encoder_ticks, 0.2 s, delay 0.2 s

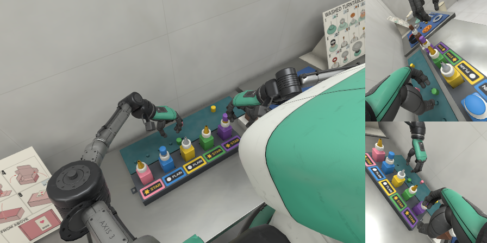R joints 112 77 -112 140 60 -59 52, 395 -177 210, 0 -1 -100, 94 34 -1, 41, tips 14 19 124, 24 75 125, 7 75 126, -10 41 66, -21 40 59. L joints 89 22 -100 62 125 -58 -65, 557 19 125, -1 1 -100, 3 100 1, 35, tips 15 -22 125, 24 -72 125, 6 -72 125, -10 -39 65, -22 -39 59. Torso joints 285. Base. Camera 45 194 776, 61 -27 -74, -50 -86 -10
3325,2924,771,3641,2731,1382,2643,41,14,19,124,24,75,125,7,75,126,-10,41,66,-21,40,59,3064,2302,911,2753,3473,1391,1310,35,15,-22,125,24,-72,125,6,-72,125,-10,-39,65,-22,-39,59,285,0,0,2048

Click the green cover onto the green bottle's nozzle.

3327,3061,789,3616,3009,1470,2116,41,15,19,124,24,75,125,7,75,125,-10,41,66,-21,40,59,3014,2248,869,2726,3402,1565,1491,35,16,-22,125,24,-72,125,7,-72,125,-10,-40,66,-21,-39,59,285,0,0,2048
